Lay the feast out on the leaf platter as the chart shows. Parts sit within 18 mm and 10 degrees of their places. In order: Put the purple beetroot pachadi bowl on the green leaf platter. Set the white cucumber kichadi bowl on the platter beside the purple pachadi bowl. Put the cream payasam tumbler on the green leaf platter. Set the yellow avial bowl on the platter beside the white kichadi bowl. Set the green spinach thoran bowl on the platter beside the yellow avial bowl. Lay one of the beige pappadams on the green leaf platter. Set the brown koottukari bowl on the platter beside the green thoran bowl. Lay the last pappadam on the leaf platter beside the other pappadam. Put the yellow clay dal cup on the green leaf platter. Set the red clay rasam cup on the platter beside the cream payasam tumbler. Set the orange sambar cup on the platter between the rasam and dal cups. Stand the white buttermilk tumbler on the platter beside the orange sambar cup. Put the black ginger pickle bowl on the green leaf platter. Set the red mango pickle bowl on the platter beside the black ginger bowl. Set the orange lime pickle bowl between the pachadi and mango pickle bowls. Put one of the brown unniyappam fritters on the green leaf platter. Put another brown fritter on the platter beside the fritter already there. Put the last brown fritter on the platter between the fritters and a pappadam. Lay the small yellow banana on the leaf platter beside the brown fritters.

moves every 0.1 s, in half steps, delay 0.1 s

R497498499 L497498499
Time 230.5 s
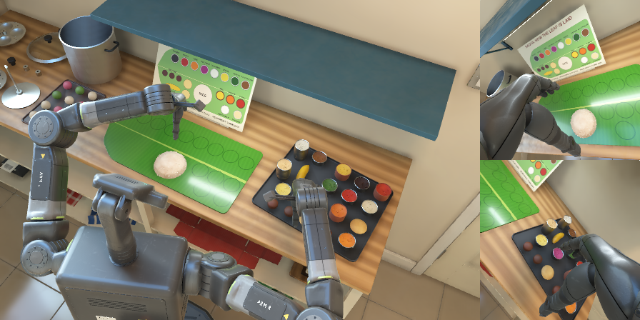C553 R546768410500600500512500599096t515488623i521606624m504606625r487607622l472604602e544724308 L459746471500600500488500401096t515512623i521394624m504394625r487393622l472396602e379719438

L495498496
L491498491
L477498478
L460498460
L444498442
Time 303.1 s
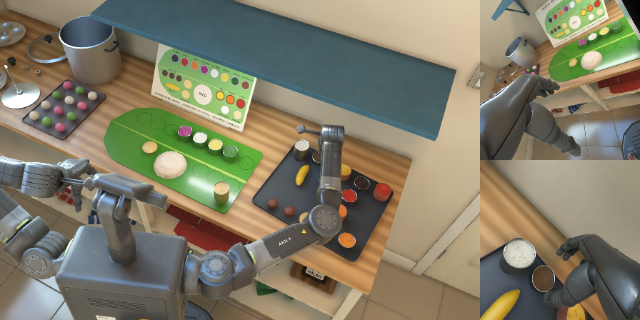C553 R582805493501600502529498596068t515506625i523590625m506588626r490540566l479539559e561766393 L400746408500600500488500401096t515512623i521394624m504394625r487393622l472396602e323715407

R497546499t500499500i500498500m500501500r499500500l500499500e501510497
R499544498t500499500m500501500
R497540499t500501500m500497501r500500501l500500501
R499530498t500508500i500494500m500490500
R497518499t500510500i500489500m500488500
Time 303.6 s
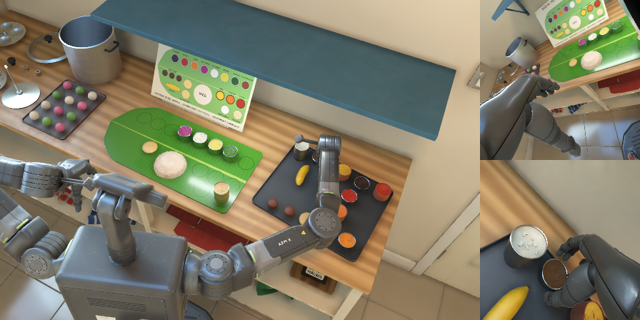C553 R582817493501600501529499596065t515507625i524588625m506586626r490540566l478539560e562769392 L400746408500600500488500401096t515512623i521394624m504394625r487393622l472396602e323715407

R497506499t500510500i500488500m500494500
Rt500498500i500495500m500498500
Rt500499500i500500499
Rt501504500i500498500m500496499r500500499l501500499
Rt501510499i500495500m500494499r500500497l501500497
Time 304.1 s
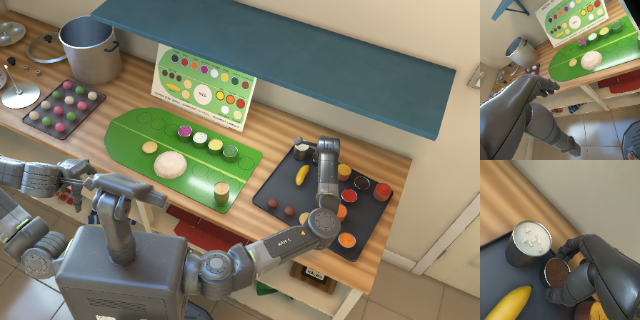C553 R582819493501600502529498596052t515512625i524578625m506578626r490540566l478539560e561770392 L400746408500600500488500401096t515512623i521394624m504394625r487393622l472396602e323715407

Rt501513498i499494499m500493498
R499490498i499494499r500500497
R499480498t500514498i499493499m500491498r500500497l501500497
R499468498
R496460497r500500497
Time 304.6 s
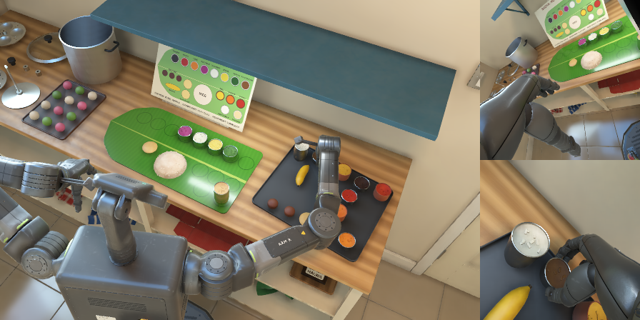C553 R582817493501600501529498596048t515514624i524577625m506576625r490540562l479539556e562770392 L400746409500600500488500401096t515512623i521394624m504394625r487393622l472396602e323715407

R497456499r500500497l500500498
R499458498
R499472498m500492498r500501497l500500498
hold
hold
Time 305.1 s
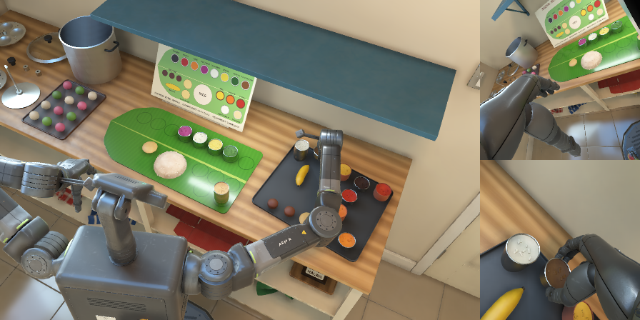C553 R582809493501600502529498596048t515513624i524576625m506576625r491540558l479539553e562767392 L400746408500600500488500401096t515512623i521394624m504394625r487393622l472396602e323715407

Rr499501499l500501499
R497496499
R497488499
R496478497r500501499l500501499
R495464498
R490454498
R474448498500498500500
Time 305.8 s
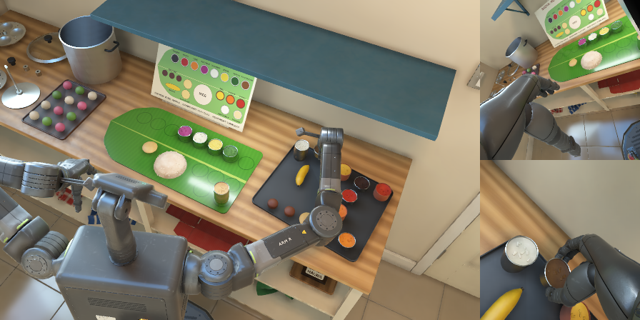C553 R582806493501600501529498596048t515513624i524576625m507576625r490542556l478541551e562766392 L400746409500600500488500401096t515512623i521394624m504394625r487393622l472396602e323715407

R455452497
R432460496500496500500
R410472494500494500500e504488495
R394484493500494500500e503490496
R390494493500494500500e499494503
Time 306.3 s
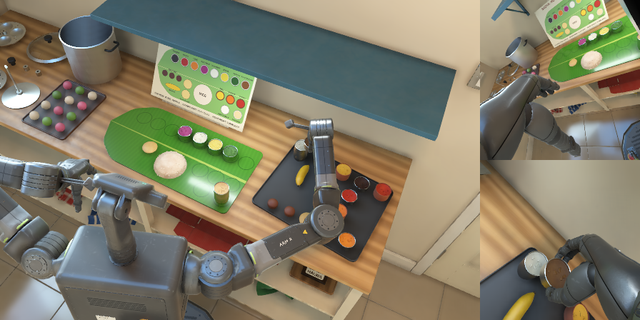C553 R569796493501600502526498596048t515513624i524576625m507576625r490542556l478541551e562763391 L400746409500600500488500401096t515512623i521394624m504394625r487393622l472396602e323715407

R390502493500494500500
R390510493498494501500
R391522495498492501500
R393532496500492500500
R397542494500494500500
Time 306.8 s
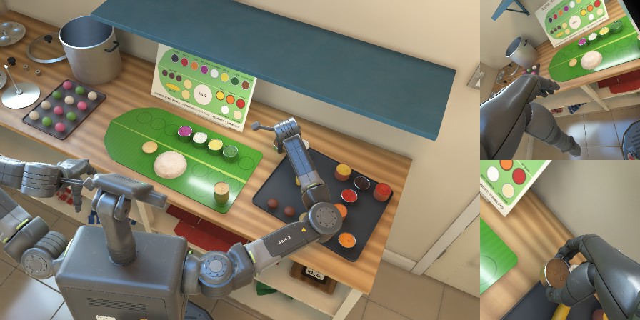C553 R544797492501600501522499598048t515513624i524576625m507576625r490542556l478541551e561763394 L400746408500600500488500401096t515512623i521394624m504394625r487393622l472396602e323715407

R401544494500494500500e485512526
R412550493e483512527
R425550495500496500500
R445548495501496502500
R467542497
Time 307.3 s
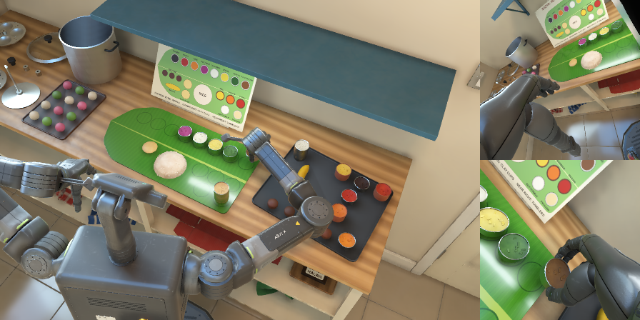C553 R517810491501600501516499599048t515513624i524576625m507576625r490542556l478541551e557767400 L400746409500600500488500401096t515512623i521394624m504394625r487393622l472396602e323716407

R485530497
R495520498t500510499i500495499m500494499r500501500l500501500
R499508498t500504500i500498500m500498500l500501500
R500502500t500499500i500501500m500501500r500499500l500499500
Rt500499500i500502500m500501500r500499500l500499500
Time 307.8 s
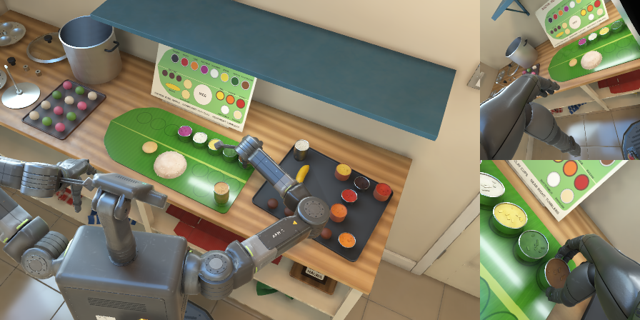C553 R513818491500600501515498599048t515513624i524576625m507576625r490543556l478542551e556771401 L400746408500600500488500401096t515512623i521394624m504394625r487393622l472396602e323715407

Rt500498500i500502500m500502500
Rt500498500i500503500m500503500
Rt500495500i500506500m500507500r500500501l501500501
Rt500494500i500508500m500509500r500498503l501498503
Rt500496500r500499506l501499505
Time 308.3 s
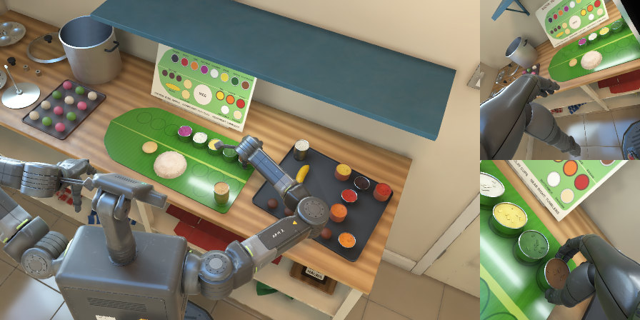C553 R513818491500600502515498599054t515510624i524580625m507579626r490542556l478541551e556771402 L400746409500600500488500401096t515512623i521394624m504394625r487393622l472396602e323716407

R501498497t500499500r500499504
Rr500500503l500500502
Rr500500502l500500503
hold
Rr500500502
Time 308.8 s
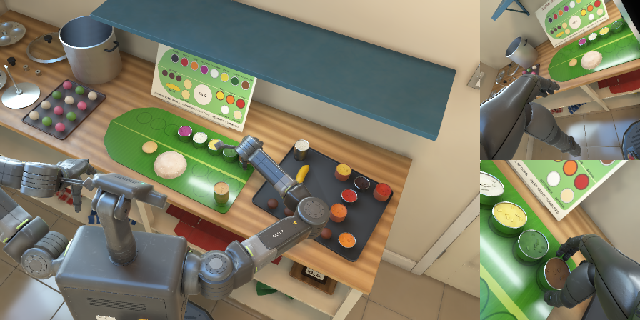C553 R513818491500600502515498599066t515506624i524587625m507588626r490540562l478539557e556771401 L400746409500600500488500401096t515512623i521394624m504394625r487393622l472396602e323716407

Rr500500502l500500502
R501492497r500500502
R501484497r500500502
R502470495500498500500
R507460487l501500500
R522456473499494498500t500497500i500504500m500503500
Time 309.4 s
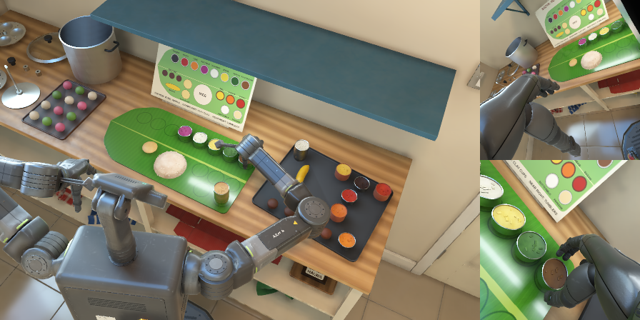C553 R513816491500600502515498599066t515506624i524587625m507588626r490540566l478539559e556770401 L400746409500600500488500401096t515512623i521394624m504394625r487393622l472396602e323716407

R540460451500490500500
R558472430500484500500
R570486415500482500500
R576496409500480500500
R578498408498480501500
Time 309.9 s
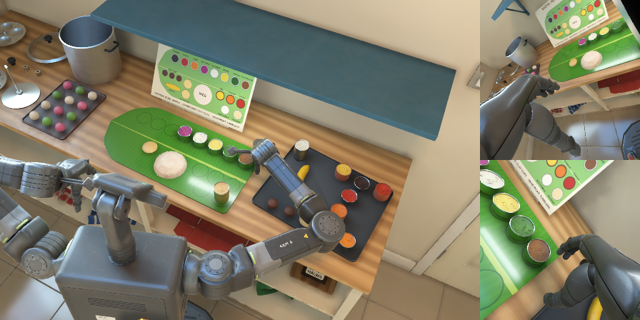C553 R525808477501600502505498600072t515504624i524590625m507590626r490540566l479539559e565767385 L400746408500600500488500401096t515512623i521394624m504394625r487393622l472396602e323716407

R578500408498480501500
R575502408500480500500
R576504409500480500500
R576506409500480500500
R577506411498480501500
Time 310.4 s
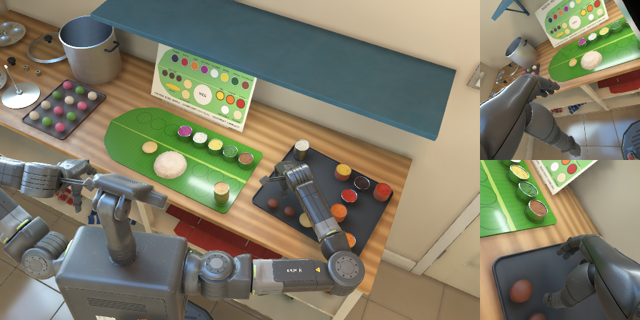C553 R544809453500600502487498599072t515504624i524590625m507590626r490540566l479539559e571763354 L400746408500600500488500401096t515512623i521394624m504394625r487393622l472396602e323716407

R574508413498480501500e488488409
R567508421499482498500
R552506436499486498500
R535506456499490498500
R520504478500494500500
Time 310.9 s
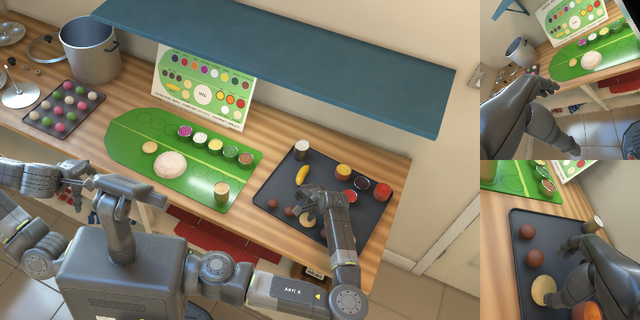C553 R562811432500600502472498596072t515503624i524590625m507590626r490540566l479539559e567760332 L400745408500600500488500401096t515512623i521394624m504394625r487393622l472396602e323716407

R507502492
hold
hold
R498498501
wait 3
R497498504
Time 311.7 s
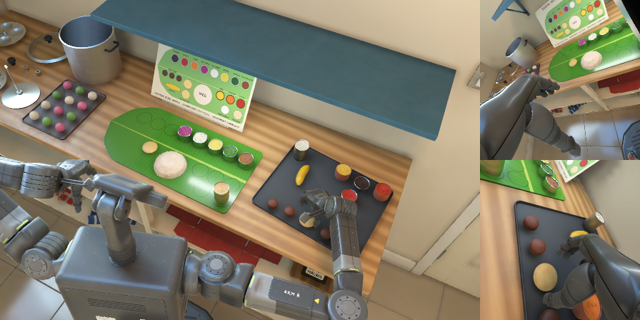C553 R565812429500600502469498595072t515503624i524590625m507590626r490540566l479539559e566760329 L400745408500600500488500401096t515512623i521394624m504394625r487393622l472396602e323716407

hold
R497498504
hold
hold
R498506501498500501500
R497514499
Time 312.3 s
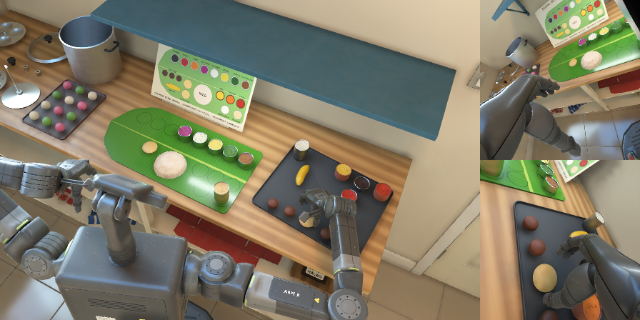C553 R565812429500600502469498595072t515503624i524590625m507590626r490540566l479539559e567760330 L400745408500600500488500401096t515512623i521394624m504394625r487393622l472396602e323716407

R497522499
R498528501
R498534501
R498534501t500502500i500497500m500497500
R498526501t500508500i500491500m500492500
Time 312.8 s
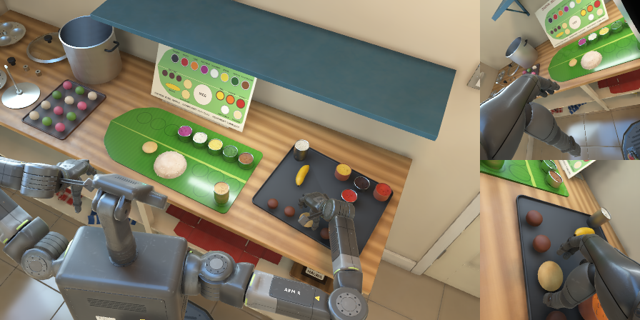C553 R565818429499600501469499595072t515503624i524590625m507590626r490540566l479539559e567760330 L400745408500600500488500401096t515512623i521394624m504394625r487393622l472396602e323716407

R498518501t500512500i500488500m500488500
R498508501t500511500i500489500m500489500
Rt500503500i499499500m500499500
Rt501506500i499499500m500499499r500500497l500500498
hold
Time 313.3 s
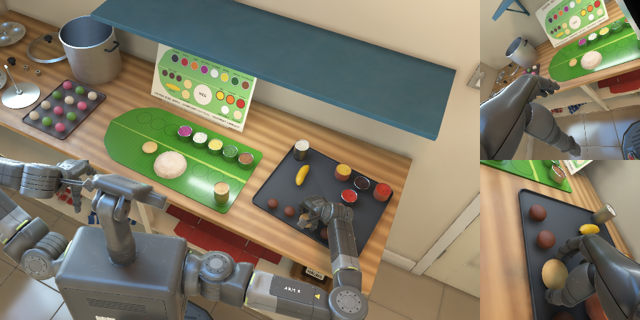C553 R565822429499600501469499595054t514510625i524579625m507579626r490540566l479539559e567760331 L400745408500600500488500401096t515512623i521394624m504394625r487393622l472396602e323716407

Rt501507500i500498500l500500497
Ri500498500m500498500r500500497
Rl500500498
R498502501t500507500i500498500r500500497l500501498
R498496501r499501498l500501498
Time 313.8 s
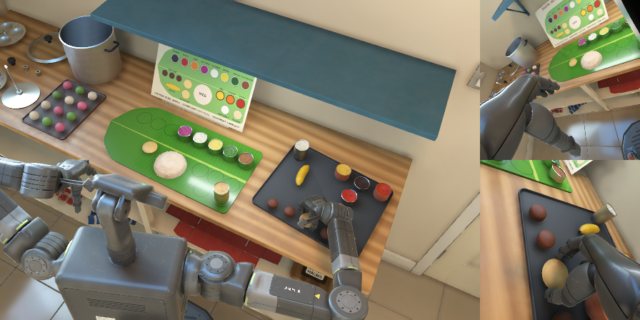C553 R565822429500600501469499595054t515511625i523579625m507580625r491540561l479539556e567760331 L400745408500600500488500401096t515512623i521394624m504394625r487393622l472396602e323716407

R498488501
R498476501t500507499i500497499m500497499
R498466501t500506499r500501499
R498462501
R498466501i500497500
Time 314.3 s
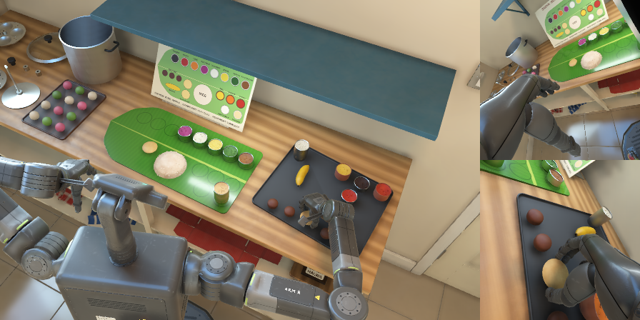C553 R565817429499600501469499595052t515512624i524579625m507579625r490541559l478540554e567759331 L400745408500600500488500401096t515512623i521394624m504394625r487393622l472396602e323716407

R498478501
hold
hold
hold
R490494503
R481486508500498500500
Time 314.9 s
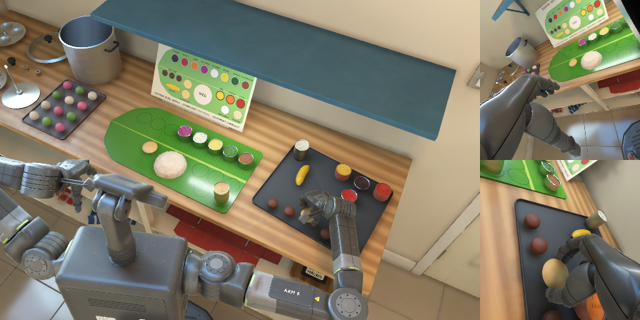C553 R565814429499600501469499595052t515512624i524579625m507579625r490542559l478540554e567759330 L400745408500600500488500401096t515512623i521394624m504394625r487393622l472396602e323716407

R458478518500496500500
R435472526
R412466536499496498500
R399462540500494500500
R392460544500492500500
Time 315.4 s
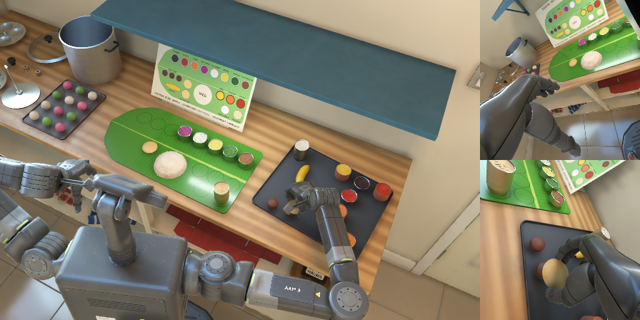C553 R550807435500600501466499594052t515512624i524579625m507579625r490542559l478540554e568760335 L400745408500600500488500401096t515512623i521394624m504394625r487393622l472396602e323716407

R392462544500494500500
R390464545500494500500
R389468543500494500500
R389474543500492500500e497506604
R388482544501492502500e490502605
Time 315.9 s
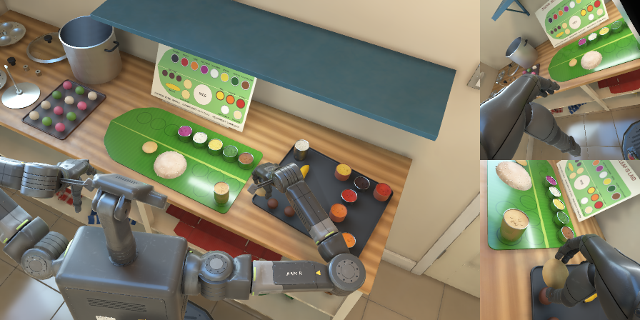C553 R525800446500600501461499592052t515512624i524579625m507579625r490542559l478540554e571763355 L400746408500600500488500401096t515512623i521394624m504394625r487393622l472396602e323715407

R388490544501494502500e482502610
R388498544500494500500e471502615
R388498544500494500500
R388496544500494500500
R389498543500492500500
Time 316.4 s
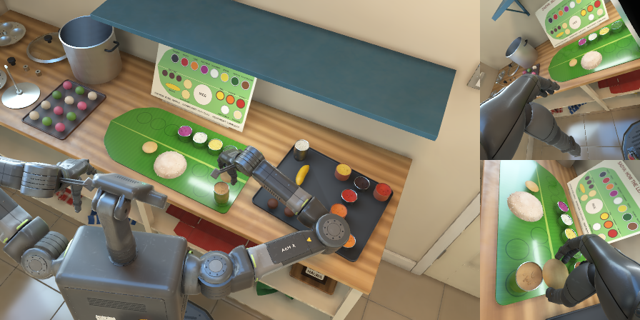C553 R496797458499600501456499590052t515512624i524579625m507579625r490542559l478540554e565763384 L400745408500600500488500401096t515512623i521394624m504394625r487393622l472396602e323715407

R388498544502492499500
R389498543503494501500t501506500i499497500
R389498543501494502500e422494592
R389498543501494502500e417490583
R389498543502494499500
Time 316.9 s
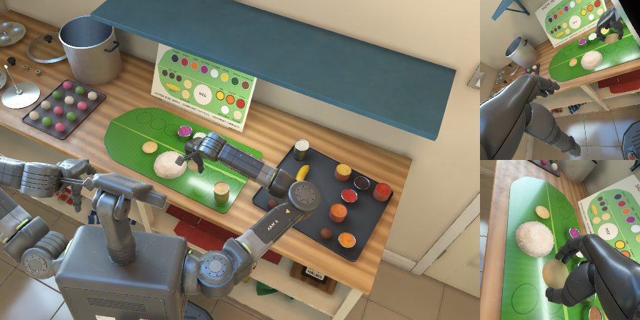C553 R465797471499600500450500587052t515512624i523579625m507579625r490542559l478540554e549764411 L399746409500600500488500401096t515512623i521394624m504394625r487393622l472396602e323716407

R388500542502494499500
R388504542501494502500
R393516541501492502500
R395528541503492501500e404508545
R398542539503494501500e403512536
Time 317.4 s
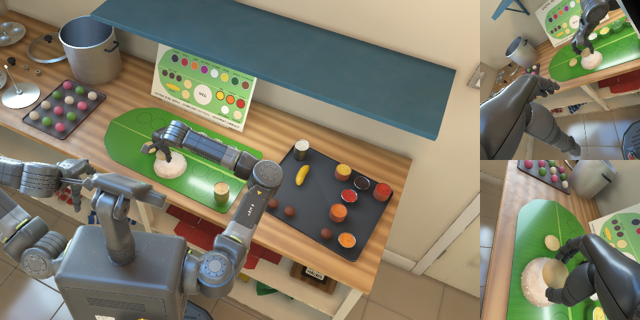C553 R437800483500600500445500583052t515512624i523579625m507579625r490542559l478540554e524763429 L399746409500600500488500401096t515512623i521394624m504394625r487393622l472396602e323715407

R403548539503494501500
R416554534
R433560527501496502500
R457558516
R478550510
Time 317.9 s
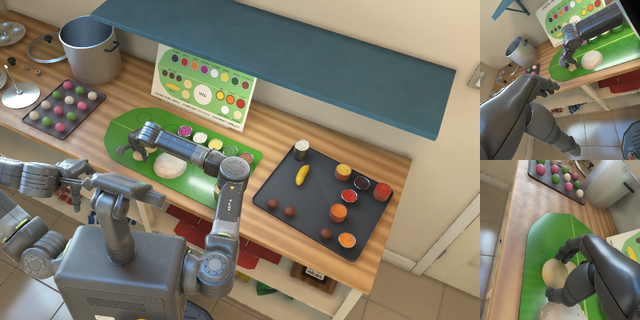C553 R414814492500600500441500581052t515512624i523579625m507579625r490542559l478540554e501769436 L399746409500600500488500401096t515512623i521394624m504394625r487393622l472396602e323715407

R493536504
R500524500t500504500i500498500m500498500
R504512498t500501500i500499500m500499500
R504504498t500499500i500501500m500501500
R504500498t500499500m500501500
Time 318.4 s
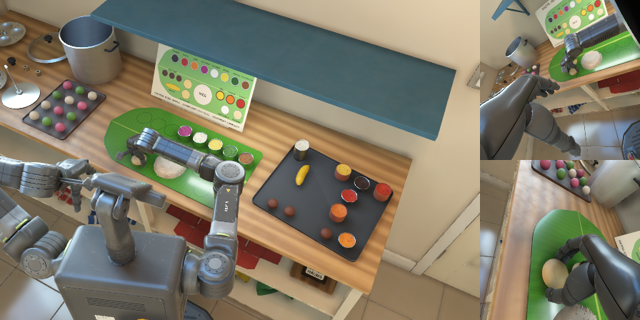C553 R412821493499600501441499581053t515512625i523579625m507580625r490542559l478540554e497774436 L399746409500600500488500401096t515512623i521394624m504394625r487393622l472396602e323715407

Rt500498500i500502500m500502500
Rt500498500i500503500m500503500
Rt500495500i500507500m500506500r500500501l500500501
Rm500506500r500498503l500499502
Rl500499504
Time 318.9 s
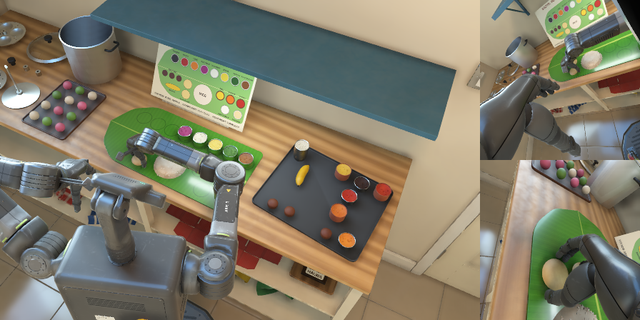C553 R412821493499600501441499581062t515508625i523585625m507585625r490541559l478540554e497774436 L399746409500600500488500401096t515512623i521394624m504394625r487393622l472396602e323715407

Ri500502500r500498503l501499504
R504496495r500500502
Rr500500502
Rr500500502l500500501
Rr500500502
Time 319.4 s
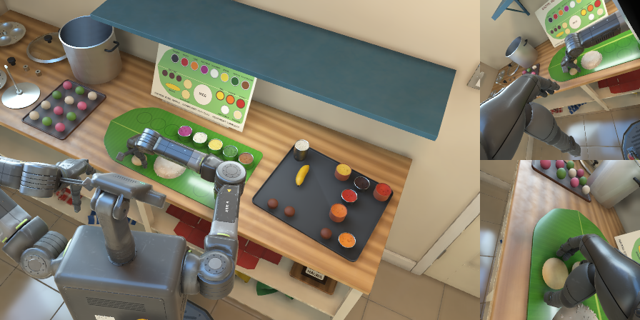C553 R413821492499600501441499581067t515506625i523588625m507587625r490539564l479539559e498774436 L399746409500600500488500401096t515512623i521394624m504394625r487393622l472396602e323715407

hold
R501494497r500501501
R502484499r500501501
R508470498
R519454497500502500500e517470502
R538440495500504500500m500501500
R564434493500508500500
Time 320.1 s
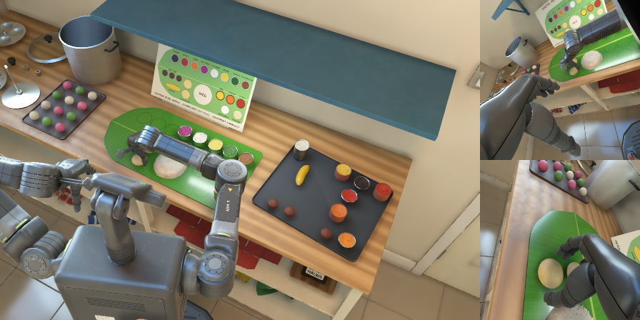C553 R414816492499600501441499581067t515506625i523588625m507587625r490540566l478539559e499771436 L399746409500600500488500401096t515512623i521394624m504394625r487393622l472396602e323715407

R588434491500512500500
R602438491500514500500
R608448490500516500500e583472473
R612462490499516498500
R617476490499516498500
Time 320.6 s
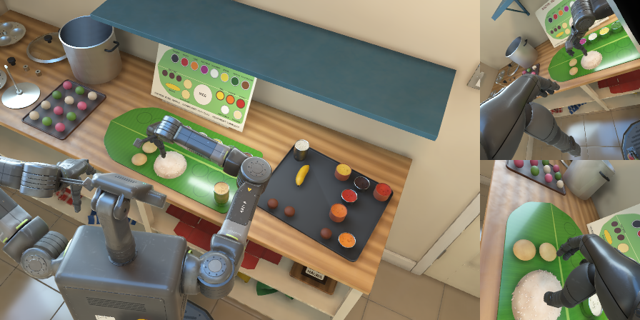C553 R433802491499600501449498586068t515506625i523588625m507588625r490540566l478539559e518764432 L399746408500600500488500401096t515512623i521394624m504394625r487393622l472396602e323715407

R619490489498516501500
R619496489498516501500
R621498489499516498500e578498447
R620498490499516498500e574496442
R617498490500516500500e566500442
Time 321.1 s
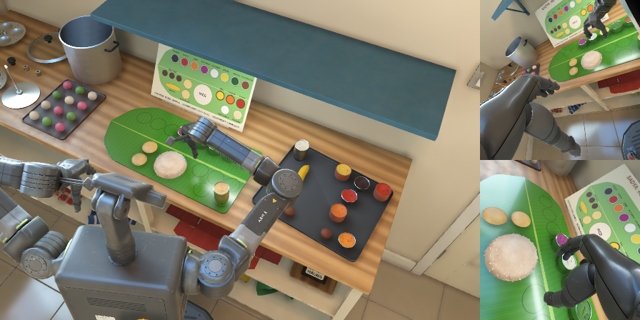C553 R466798488499600501464499593068t515506625i523588625m507588625r490540566l478539559e539763419 L399746409500600500488500401096t515512623i521394624m504394625r487393622l472396602e323715407

R619498489500518500500e561502440
R619498489500518500500e557502438
R617496490500516500500e550502437
R617498490500516500500e546502437
R617498490499516498500e539500441
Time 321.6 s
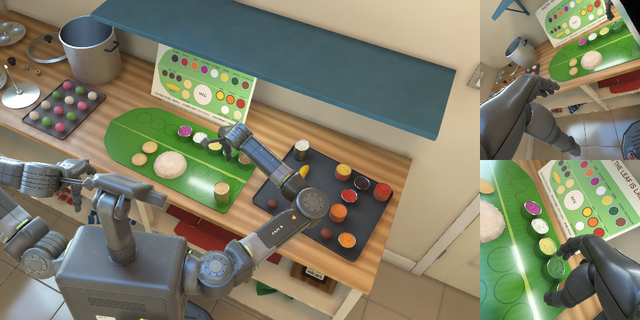C553 R497798485499600501478499598068t515506625i523588625m507588625r490540566l478539559e555764403 L400746409500600500488500401096t515512623i521394624m504394625r487393622l472396602e323716407

R619500489499518498500e535500443
R617496490500516500500e530500445
R617498490500516500500e526500447
R615496490500516500500
R617498490500518500500
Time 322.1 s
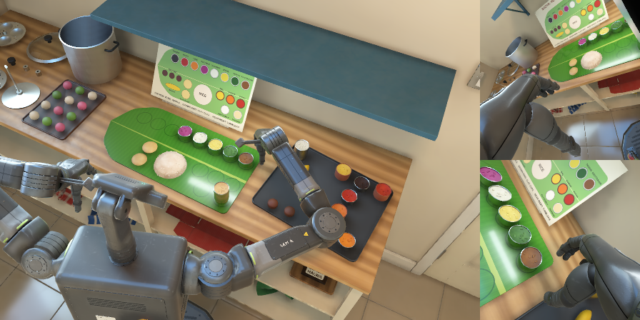C553 R527798482499600501492499600068t515506625i523588625m507588625r490540566l478539559e564764388 L400746408500600500488500401096t515512623i521394624m504394625r487393622l472396602e323716407

R617498490500518500500
R617498490501516497500
R617498490501516497500
R617496490500516500500
R617498490500518500500e504494486
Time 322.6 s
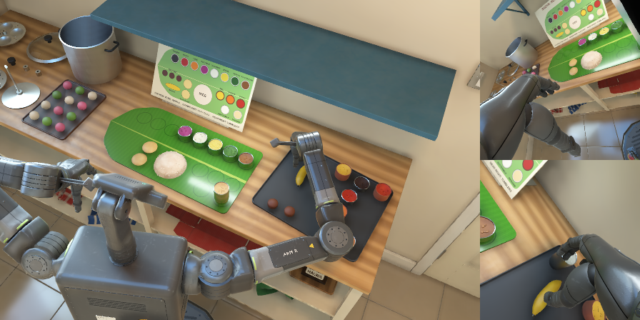C553 R558798479500600501507499600068t515506625i523588625m507588625r490540566l478539559e567764379 L400746408500600500488500401096t515512623i521394624m504394625r487393622l472396602e323716407

R615504490500518500500e502496490
R612510490501516497500e501498502
R612518490499516498500e498504508
R602520491501514497500e498502513
R580522493502512499500
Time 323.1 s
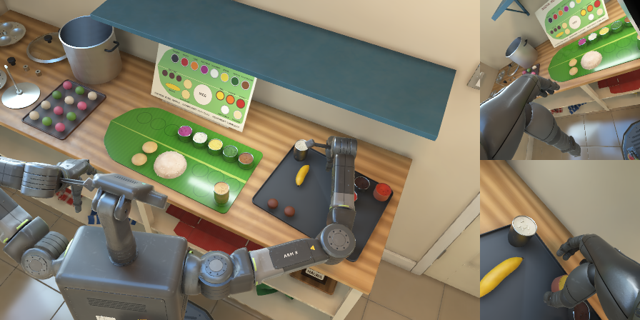C553 R585800477500600501521499598068t515506625i523588625m507588625r490540566l478539559e568764378 L400746408500600500488500401096t515512623i521394624m504394625r487393622l472396602e323716407

R556518495502510499500
R532514496
R514508497
hold
hold
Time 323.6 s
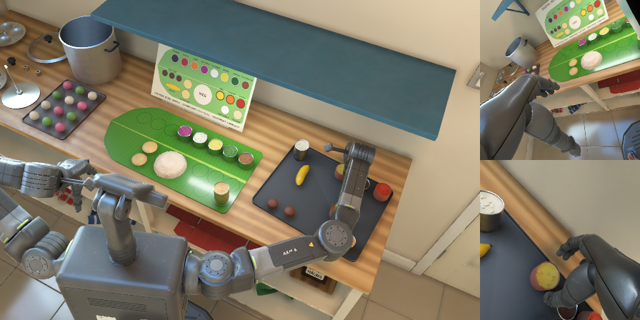C553 R602806475500600501529499596068t515506625i523588625m507588625r490540566l478539559e567765380 L400746408500600500488500401096t515512623i521394624m504394625r487393622l472396602e323716407

R497496499
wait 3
R496496500
R494496501
hold
hold
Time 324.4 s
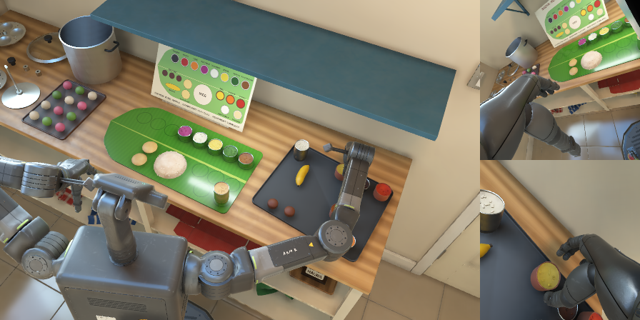C553 R602806476500600501529499596068t515506625i523588625m507588625r490540566l478539559e567765380 L400746408500600500488500401096t515512623i521394624m504394625r487393622l472396602e323716407

hold
R497506499
R497516499
R496528497
R497534499t500502500i500497500m499497500
R497532499t500508500i500492500m499492500
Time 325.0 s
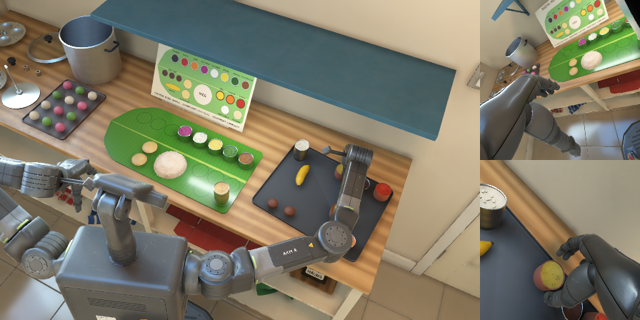C553 R602810476500600501529499596068t515506625i523588625m507588625r490540566l478539559e567766380 L400746408500600500488500401096t515512623i521394624m504394625r487393622l472396602e323716407

R497522499t500511500i500488500m500488500
R499510498t500511500i500490500m500490500
R499502498t500502500i500499500m500499500
Rt501507499i500500499m500500499r500500498l501500498
Rt501513498i499497499m500497499r500500497
